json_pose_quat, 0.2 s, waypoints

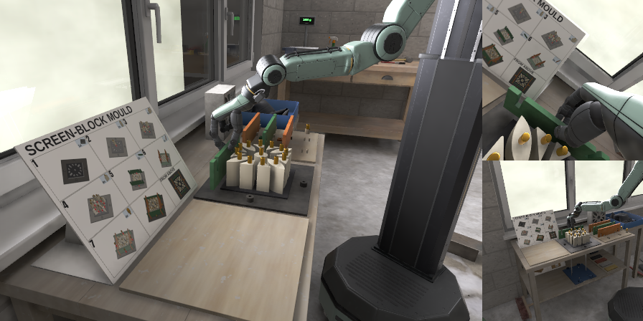R 650 -336 112, 1 1 -100, 60 -80 0, 6, tips 19 43 148, 30 69 150, 8 69 150, -14 51 67. Base. Camera 1216 416 466, -59 -71 -40, -77 63 2
{"arm": {"position": [0.650, -0.336, 0.112], "rotation": [0.004, -0.948, -0.319, -0.004], "gripper": 0.006, "thumb": [0.019, 0.043, 0.148], "index": [0.030, 0.069, 0.150], "middle": [0.008, 0.069, 0.150], "ring": [-0.014, 0.051, 0.067]}, "base": [0.000, 0.000, 0.000]}

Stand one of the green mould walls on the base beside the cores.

{"arm": {"position": [0.648, -0.336, 0.106], "rotation": [0.004, -0.949, -0.315, -0.004], "gripper": 0.000, "thumb": [0.021, 0.064, 0.141], "index": [0.028, 0.058, 0.146], "middle": [0.007, 0.057, 0.144]}}
